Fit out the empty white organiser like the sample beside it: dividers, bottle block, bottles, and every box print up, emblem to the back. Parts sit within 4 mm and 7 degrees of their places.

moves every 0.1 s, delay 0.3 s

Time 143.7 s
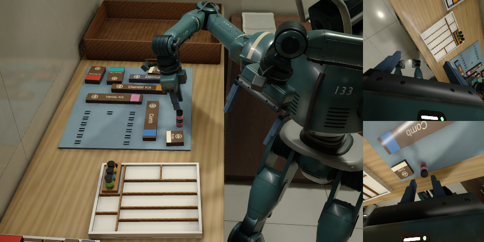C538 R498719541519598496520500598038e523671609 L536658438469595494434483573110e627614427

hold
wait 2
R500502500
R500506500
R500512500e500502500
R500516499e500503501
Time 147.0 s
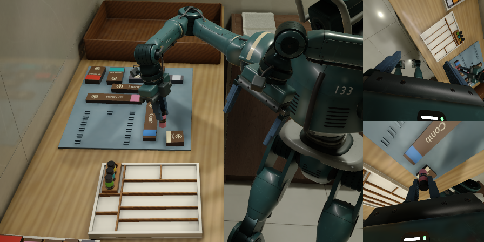C538 R481719521517598489556500583023e503672595 L536658438469595494434483573110e627614427

R471500467500519501500
R471500467500519501500
R471500467500519500500
R470500467500519500500
R472500469500518501500e486502469 Le500501500
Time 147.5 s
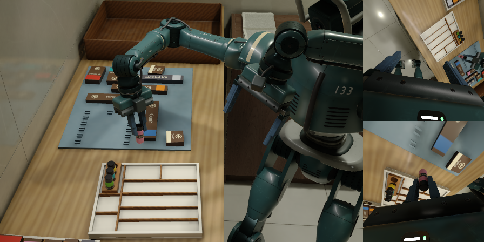C538 R464719503511598484582500557023e490675579 L536658438469595494434483573110e627614427

R475501472500517501500e489500472
R481502480500513501500
R488505488500507501500
R494508494499504501500
R498508498
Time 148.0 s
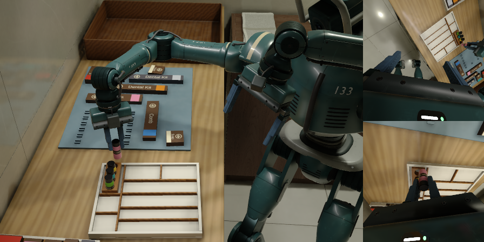C538 R450720487505598482596500529023e482677563 L536658438469595494434483573110e627614427

R500505501
hold
R500500500
hold
hold
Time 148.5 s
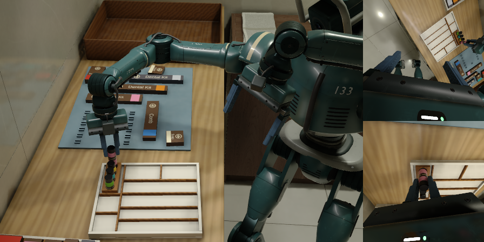C538 R448723485504598481597501525023e482677562 L536658438469595494434483573110e627614427

hold
R500502499
R500504499500499499500
R500505499
R499506500499500500500
R500509500
R500511500
R500511500
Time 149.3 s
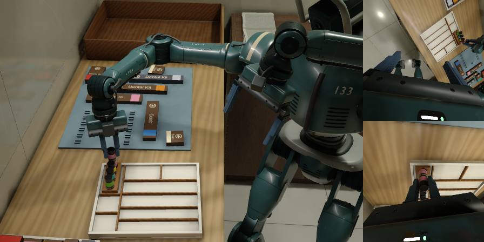C538 R448725485505598481597501526023e482678561 L536658438469595494434483573110e627614427

R500510500
R500507501
R500505500
hold
hold
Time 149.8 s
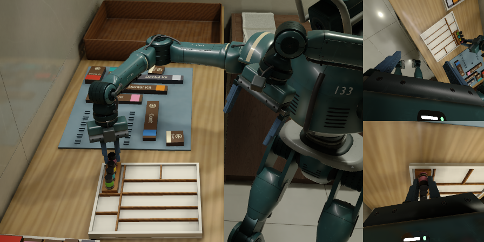C538 R448730485504598481597501526023e482679562 L536658438469595494434483573110e627614427

hold
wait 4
R500499500500500500507
hold
hold
hold
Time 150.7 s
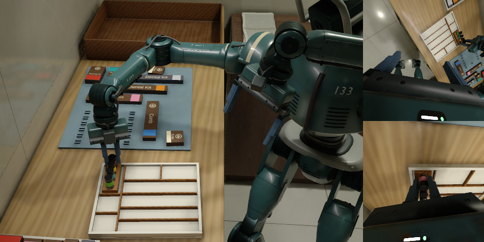C538 R448731485504598480597501526023e482679562 L536658438469595494434483573110e627614427

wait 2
R500497500
R502491502501498500540
R509481507501492500540
R517474514501485500540
R527476523501476501500
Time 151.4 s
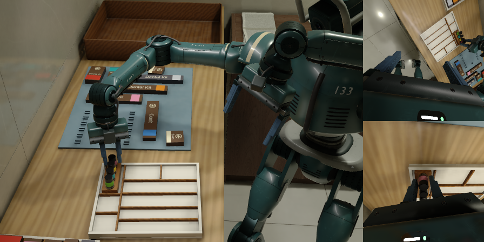C538 R448730485504598481596501526030e482679562 L536658438469595494434483573110e627614427

R536482530502468501500
R541491535503463501500
R543497536502461502500
R543500537502461502500
R543503537502461502500
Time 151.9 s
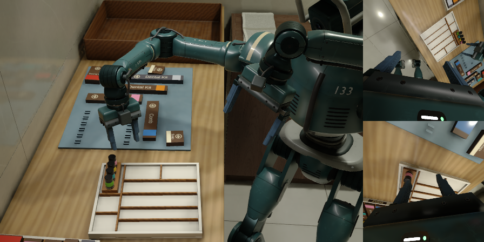C538 R463718497510599487577501564071e487676574 L536658438469595494434483573110e627614427

R540509535501463501500
R536515531501466501500e521497527
R527521522501475501500
R516524514500485501500
R507518507500493500500
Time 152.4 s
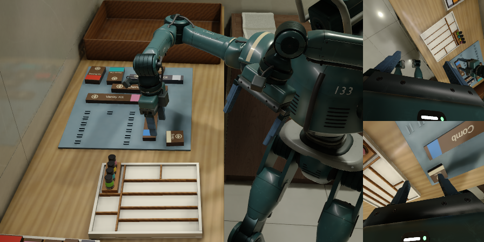C538 R485721516511599498515501599071e499673591 L536658438469595494434483573110e627614427

R503510502
R500504500
R500501500
hold
hold
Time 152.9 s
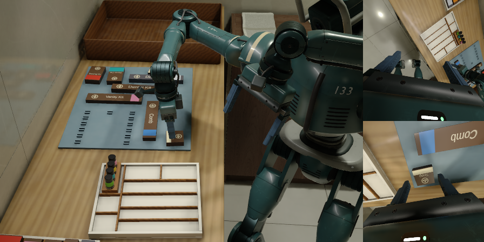C538 R492730521510600500494500600071e503672595 L536658438469595494434483573110e627614427

hold
R500502500
R500504500
R500508500
R500512500
R500515500
R500514500
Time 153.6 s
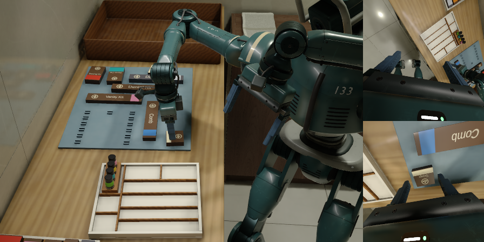C538 R492731521510600500494500600071e502672595 L536658438469595494434483573110e627614427

R500509500
R500505500
hold
hold
R500500500500500500497
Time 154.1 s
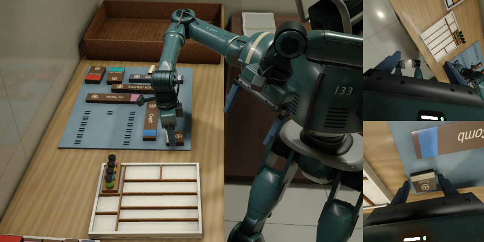C538 R492738521510600500494500600071e502672594 L536658438469595494434483573110e627614427

hold
hold
R500500500500500500497
hold
R500500500500500500497
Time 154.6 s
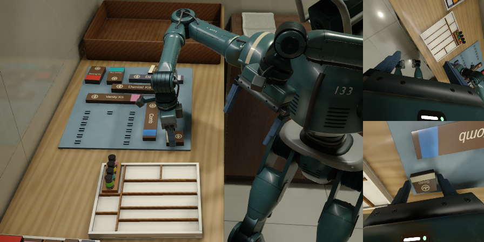C538 R492738521510600500494500600068e502672594 L536658438469595494434483573110e627614427

hold
R500500500500500500497
hold
R500500500500500500497
hold
